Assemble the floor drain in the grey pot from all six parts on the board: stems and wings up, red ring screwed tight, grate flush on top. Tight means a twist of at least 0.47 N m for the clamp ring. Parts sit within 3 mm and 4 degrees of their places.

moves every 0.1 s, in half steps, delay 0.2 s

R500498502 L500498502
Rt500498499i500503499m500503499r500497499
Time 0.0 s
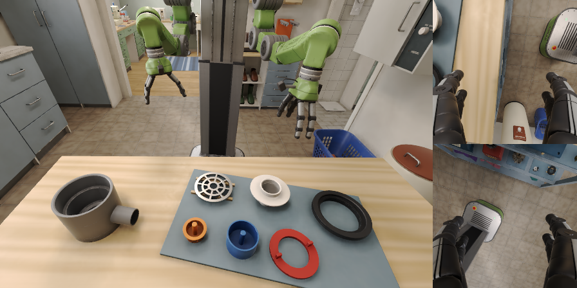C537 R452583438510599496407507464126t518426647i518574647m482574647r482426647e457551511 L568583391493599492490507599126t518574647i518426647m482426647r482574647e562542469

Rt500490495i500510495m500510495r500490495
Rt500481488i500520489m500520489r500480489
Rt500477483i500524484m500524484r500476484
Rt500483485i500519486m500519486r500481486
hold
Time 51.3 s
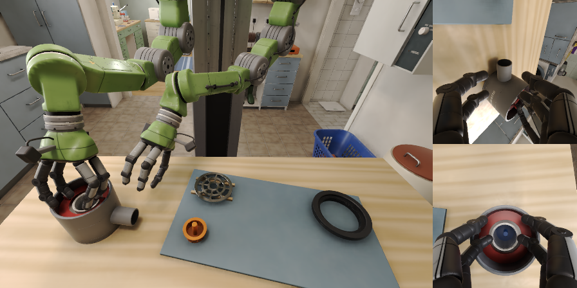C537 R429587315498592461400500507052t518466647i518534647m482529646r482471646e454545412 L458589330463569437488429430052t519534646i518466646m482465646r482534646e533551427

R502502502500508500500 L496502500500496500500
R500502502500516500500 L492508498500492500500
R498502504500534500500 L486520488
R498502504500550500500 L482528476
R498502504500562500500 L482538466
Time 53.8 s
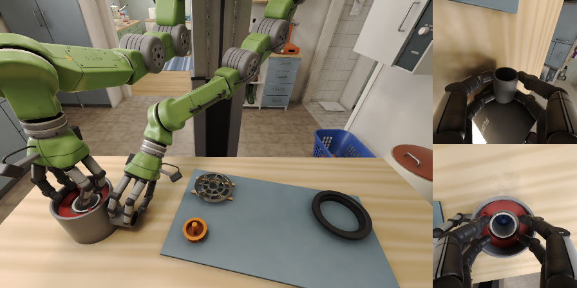C537 R429586319500600494400500506046t518469647i518531647m482531647r482469647e451531395 L450603317465568435491429430033t519525646i518477646m482477646r482523646e523544414

R504520504
R502516504
R500506502
hold
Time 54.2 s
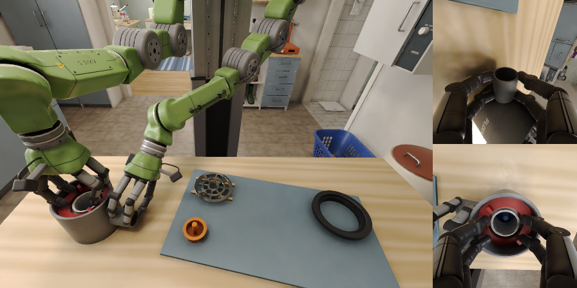C537 R429589319500600501400500492046t518469647i518531647m482531647r482469647e451531393 L450603317465568435491429430033t519525646i518477646m482477646r482523646e523544414

hold
hold
R502500502500514500500
R502502502500532500500
R502500502500564500500
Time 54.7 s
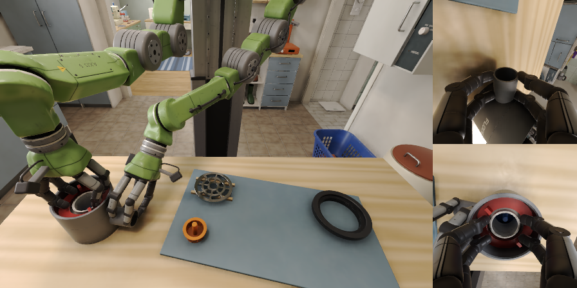C537 R429590319500600500400500493046t518469647i518531647m482531647r482469647e451531393 L450603317465568435491429430033t519525646i518477646m482478646r482523646e523544414

R502500502500592500500
R500500502500608502500
R502498502500614502500m500499500
R502498502500614500500
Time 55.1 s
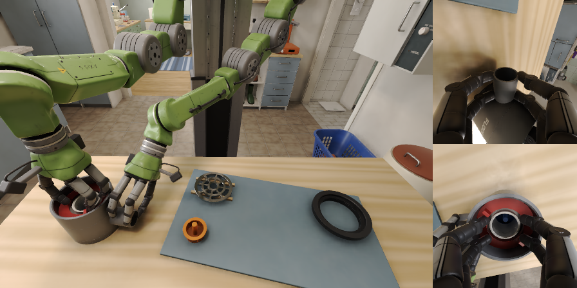C537 R429590319500600500410500543047t518469647i518531647m482532647r482469647e451534393 L450603317465568435491429430033t519525646i518477646m482477646r482523646e523544414

R502500502498616500500
R502500502500616500500m500498500
R502498502500616500500
R502498502500616502500
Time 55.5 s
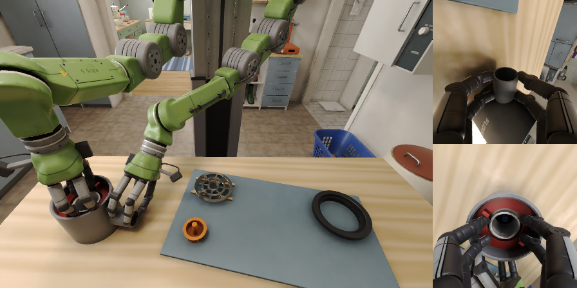C537 R429590319500600500471500596047t518468647i518531647m482532647r482469647e450538393 L450603317465568435491429430033t519525646i518477646m482478646r482523646e523544414

R502498502500616502500
R502498502500614500500
R502498502500616500500
R502498502500616500500m500498500
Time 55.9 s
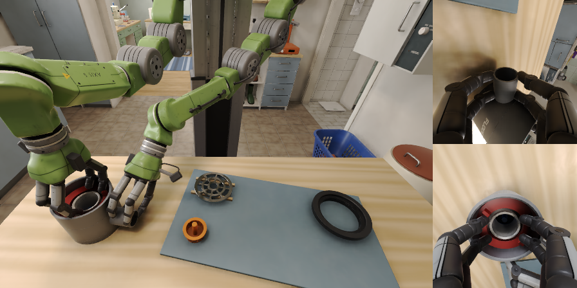C537 R429590319500600500551500586047t518468647i518531647m482532647r482469647e450541392 L450603317465568435491429430033t519525646i518477646m482478646r482523646e523544414

R502498502500614500500
R502498502500616500500
R502498502500616500500t500502500m500498499
R502498502500616502500
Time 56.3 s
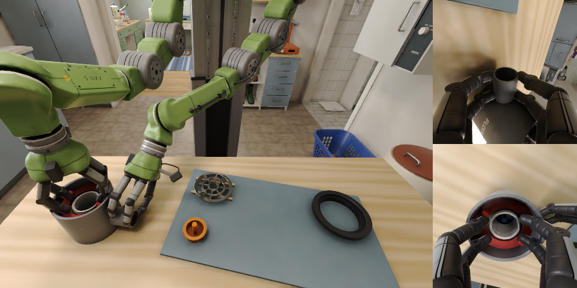C537 R429590319500600500598500521047t518468647i518531647m482532647r482469647e450544392 L450603317465568435491429430033t519525646i518477646m482478646r482523646e523544414

R502498502500616500500
R502498502500616500500
R500498502500616500500t501502499
R502498502500616500500
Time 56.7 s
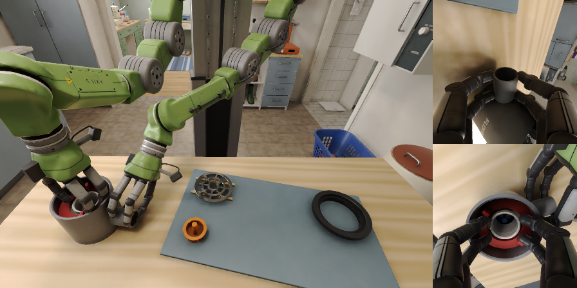C537 R429590319500600500581500442047t518468647i518531647m482531646r482469647e450547391 L450603317465568435491429430033t519525646i518477646m482478646r482523646e523544414

R502498502500614500500
R502498502500616500500m500499500
R502498502500614500500 Li500543475m500541478
R502498502500600500500t500502500
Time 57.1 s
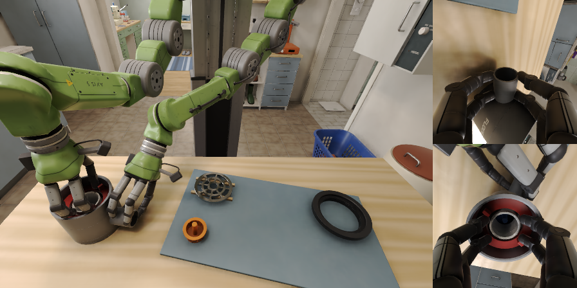C537 R429590319500600500512500401046t519468646i518531647m482531646r482469647e450549391 L450603317465568435491429430033t519525646i518477646m482478646r482523646e523544414

R502496502500580500500i500501500
R502490502500550500500
R502482502
R500476502500492500500
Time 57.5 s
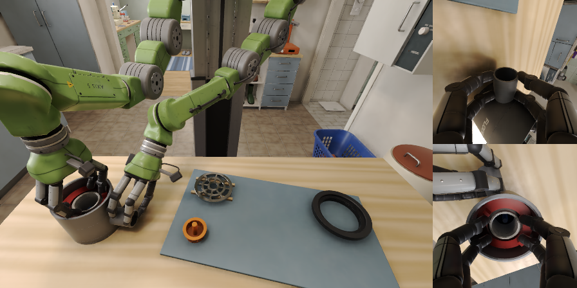C537 R429590319500600500448500414046t519469647i518531647m482531646r482469647e450550390 L450603317465568435491429430033t519525646i518477646m482478646r482523646e523544414

R500480504500470500500t499500500m500501500
R500486504500436500500
R502494504500408500500t500499500
R502496502500392500500t500499500
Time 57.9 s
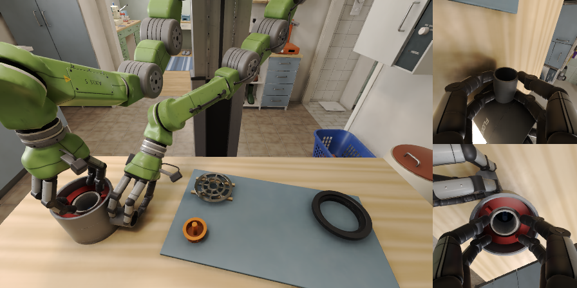C537 R429586319500600500458500409045t518470646i518531647m482531646r482469647e449548390 L450603317465568435491429430033t519525646i518477646m482478646r482523646e523544414

R502498502500386500500
R502498502500384500500
R502498502500386500500
R502498502500386500500
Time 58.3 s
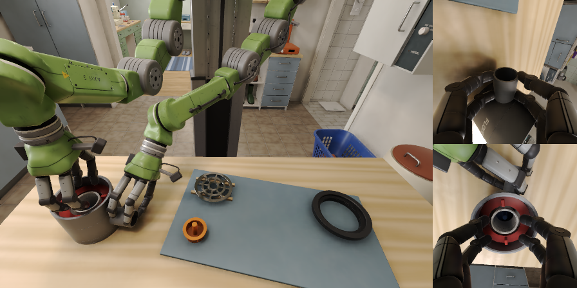C537 R429586319501600500534500406046t518469647i518531647m482531646r482469647e450546390 L450603317465568435491429430033t519525646i518477646m482478646r482523646e523544414

R502498504500384502500
R502498502500386500500
R502498502500386500500
R500498502500386500500
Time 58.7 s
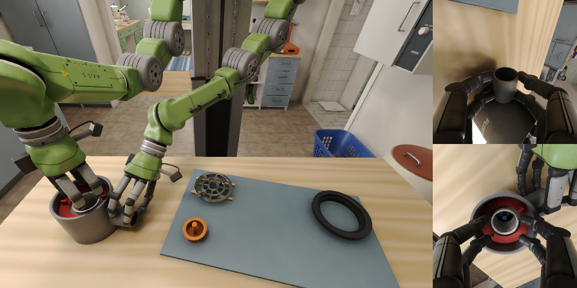C537 R429586319500600500592500462046t518469647i518531647m482531646r482469647e450543391 L450603317465568435491429430033t519525646i518477646m482478646r482523646e523544414

R502498504500384500500
R502498504500384500500
R502496502498386500500
R502498502500386500500
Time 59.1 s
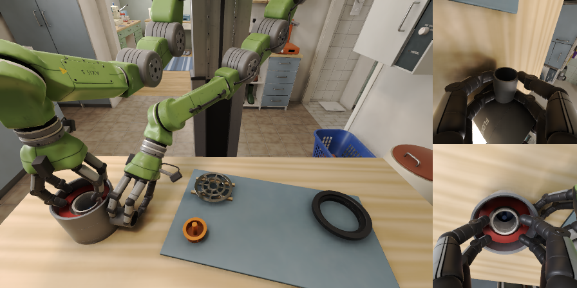C537 R429586319500600501591499542046t518469647i518531647m482531646r482469647e450540391 L450603317465568435491429430033t519525646i518477646m482478646r482523646e523544414

R500498502500386500500
R502498502500384500500
R502498502498384500500
R502498502498384500500
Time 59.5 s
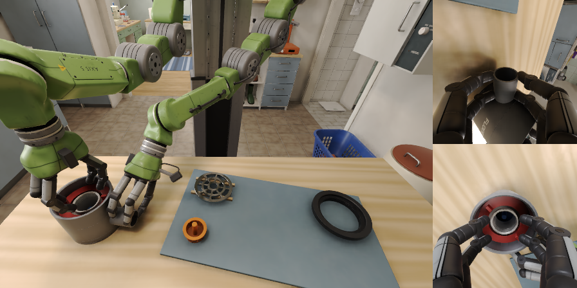C537 R429586319500600501530499595046t518469647i518531647m482531646r482469647e450537392 L450603317465568435491429430033t519525646i518477646m482478646r482523646e523544414

R500498502500386500500
R500496502500386500500
R502496502500386500500
R502498504500386500500
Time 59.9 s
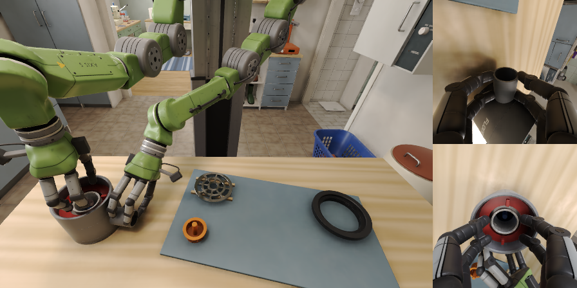C537 R429586319500600501450500586046t518469647i518531647m482531646r482469647e450533393 L450603317465568435491429430033t519525646i518477646m482478646r482523646e523544414

R502500504500388500500
R502498502500400500500e500474500 Le498500496
R502500502500420500500
R502506502500452500500
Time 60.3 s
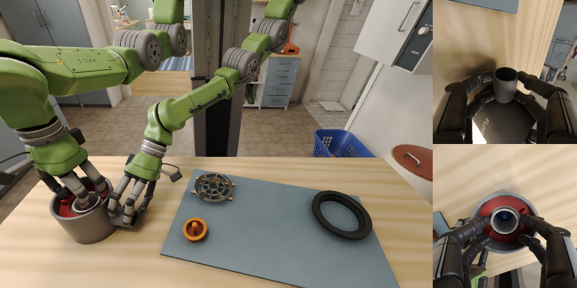C537 R429586319500600500403500523046t518469647i518531647m482531646r482469647e451529393 L450603317465568435491429430033t519525646i518477646m482478646r482523646e523545414

R500514504500478500500
hold
R502502502
hold
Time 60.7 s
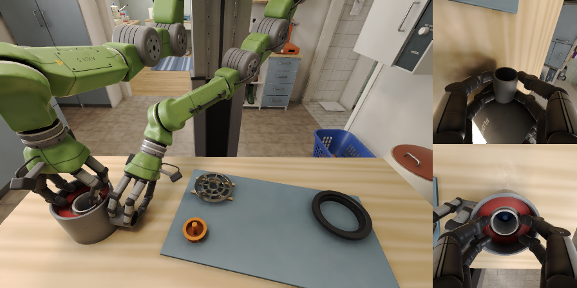C537 R429588319500600501400500492046t518469647i518531647m482531646r482469647e451528393 L450603317465568435491429430033t519525646i518477646m482477646r482523646e523545414

hold
R502506502498512500500
R502512502498528500500
R502510502500558500500
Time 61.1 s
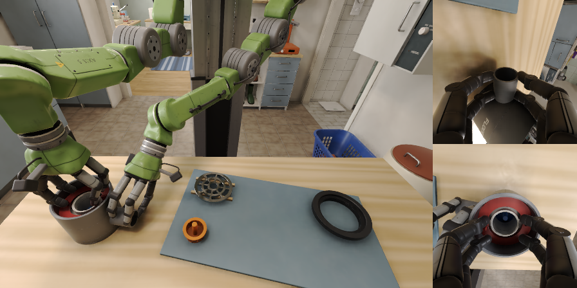C537 R429589319500600500400500495046t518469647i518531647m482531646r482469647e451529393 L450603317465568435491429430033t519525646i518477646m482478646r482523646e523545414

R500502502500584500500
R500500502500602500500
R502498502500612500500 Lt499467484i501543474m501541479
R502498502500616500500
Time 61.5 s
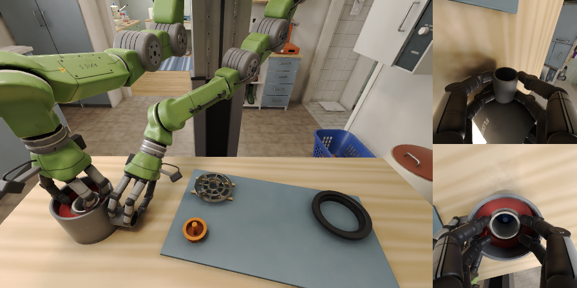C537 R429590319500600500412500547046t518469647i518531647m482531646r482469647e451532393 L450603317465568435491429430033t519525646i518477646m482478646r482523646e523545414

R502500502500616500500
R502500502500614500500
R502498502500616502500
R502498502500616502500r500499500
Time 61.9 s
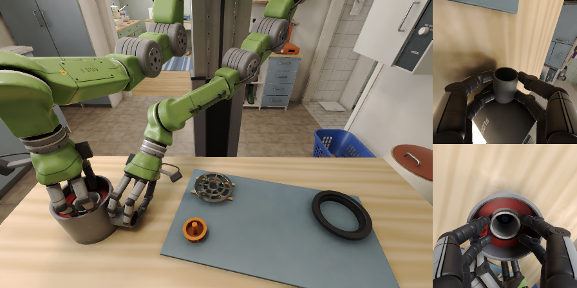C537 R429590319501600500476500597046t518469647i518531647m482531646r482469647e450536393 L450603317465568435492429430033t518525646i518477646m482477646r482523646e523545414

R502498502500616500500
R502498502500614500500
R502498502500616500500r500499500
R502498502500616500500
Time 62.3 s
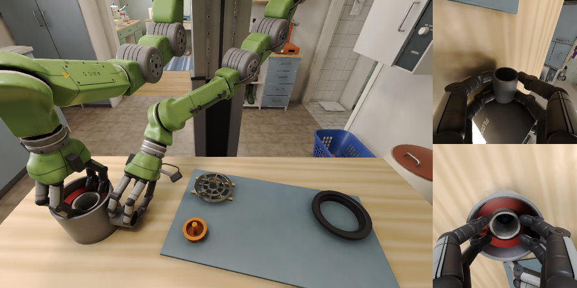C537 R429590319500600500555500583046t518469647i518531647m482531646r482469647e450540392 L450603317465568435492429430033t518525646i518477646m482477646r482523646e523545414

R502498502500616500500
R502498502500614500500
R502498502500614500500
R502498502500614500500i500502500
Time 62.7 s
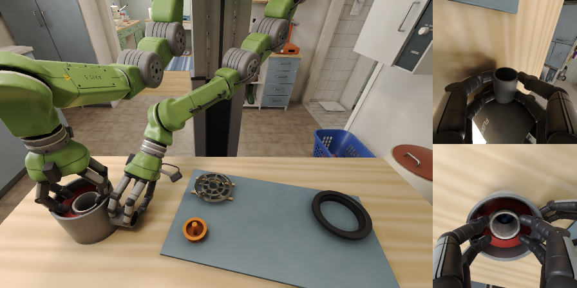C537 R429590319500600500599500516046t518469647i518530647m482531646r482469647e450543392 L450603317465568435492429430033t518525646i518477646m482477646r482523646e523545414

R502498502500608500500
R502498502500592500500
R502498502500574500500
R502498502500554500500i500503500
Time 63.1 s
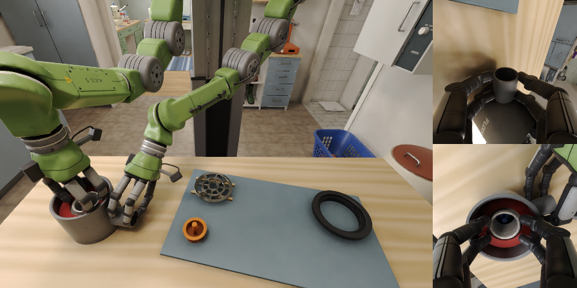C537 R429590319500600500583500444045t518469647i518530646m482531646r482469647e450546391 L450603317465568435492429430033t518525646i518477646m482477646r482523646e523545414

R502498502500538500500
R500498502500526500500
R500498500500518500500i500505501
Ri500506501m500502501
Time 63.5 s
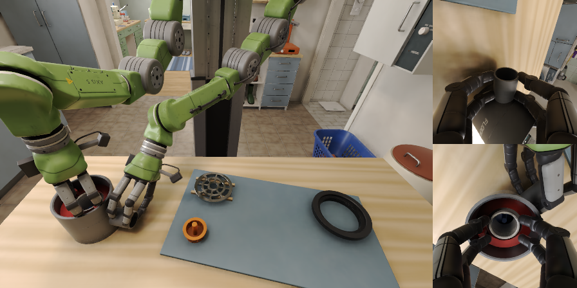C537 R430590319500600500564500423044t518469647i518528646m482530646r482468647e450547391 L450603317465568435491429430033t518526646i518478646m482477646r482523646e523544414

Ri500508502
Ri500509502m500503501
Ri500510502
R498500502500506500500i500511502m500503500r500497500
R500500502500496500500i500512502m500503500
R500500500500486502500i500513502m500503500r500496501 Lt501474489i500534483m500532486r500467485
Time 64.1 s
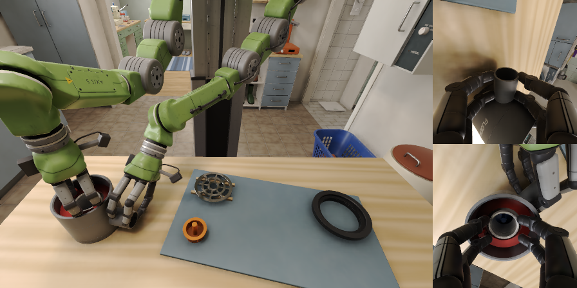C537 R430590319501600500563500422042t518469647i518527646m482530647r482470646e450547391 L450603317465568435490429430033t518526646i518477646m482477646r482523646e523544414

R500496500500484502500i500513502 Lt500491498i500513496m500512497r500488497
R502486502500486500500m500501500 Lt500501500i500500501m500499500r500500501
R502464502500492500500i500509501m500499500r500497501 Lt499502500i500499500m500499500r500501500
R502444502r500501500 Lt500501500i500499500m500498500
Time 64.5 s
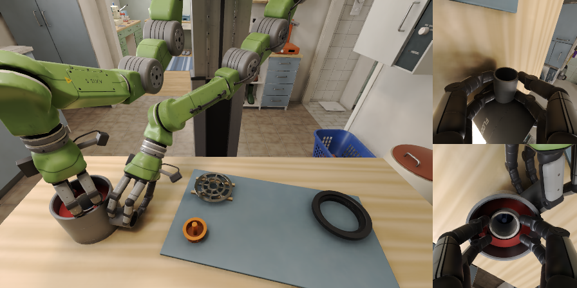C537 R429590319500600500570500429050t518469647i518534647m482533647r482468647e450546391 L450603317465568435491429430034t518527646i518477646m482477646r482524646e523545414

R502440502i500496499 Lt500501500i500498499m500498500r500500499
R502450504i500492499 Lt500505500i500493500m500492500r500506500
R502470504i500492499 Lt500508500i500491500m500491500r500509500
R502486502 Lr500509500
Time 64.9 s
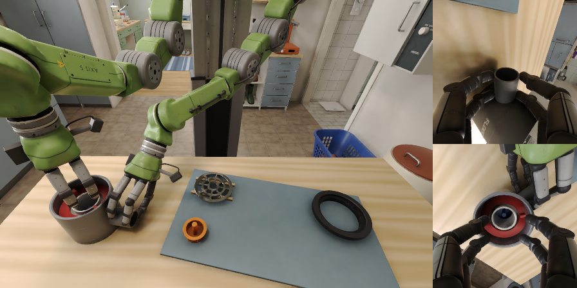C537 R429579319500600499572499430053t518469647i518538648m482532647r482468647e450540390 L450604317466568435491429430039t518530646i518474646m482474646r482527646e523545414

R502494502502498500500 L504490506t500502500r500505500
R504496502500492500500t500503500i500497500m500497500r500504500 L508482514t500498500r500501500
R512498504498476500500t500508500i500492500m500491500r500509500 L516468528
R520498506494458500500t500508500i500491500m500491500 L523456542
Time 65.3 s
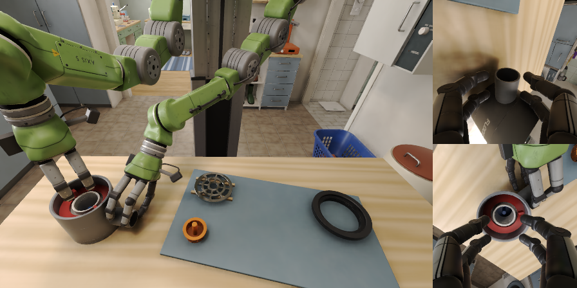C537 R429577319500600500573500431047t518469647i518532647m482532647r482468647e450539389 L451603318466568435491429430054t518536646i518466646m482466646r482535646e524546416

R532498508492430502500t500509498i500486497m500486497r500513497 L529448550
R540498507490408502500t500501500i500498500m500498500r500503500 L531448550
R546502503488396504500t500501500i500498500m500499500r500502500 L535458542502498498500
R544506499488390506500t500512496i500483494m500483494r500517494 L544472533502494498500
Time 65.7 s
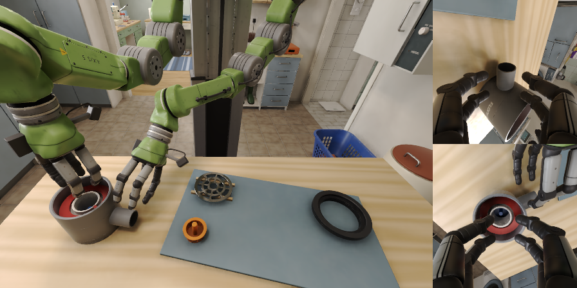C537 R434577319500600496593498464026t518479646i518521646m482520646r482480646e452540393 L455594326466568435492429430052t518534646i518466646m482466646r482535646e531551425

R546510495486388508500t500501500i500499500m500499500r500501500 L564484525504488498500
R548514493486386510500t500504499i500492498m500492498r500508498 L586494525504484500500
R550516491486388514500t500495503i500507503m500508503r500492503 L602498525504480498500
R552516489484388516500i500505502 L612500527506478498500
